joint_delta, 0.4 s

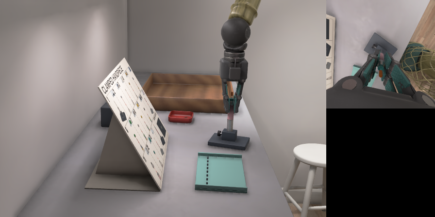R joints 148 32 8 125 -58 -38 146, 589 -314 131, 0 -1 -100, -97 25 0, 14. Torso joints 645. Camera 1080 919 497, -21 -94 -28, -98 21 2

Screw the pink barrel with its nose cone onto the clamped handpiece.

R499496502499497499522495
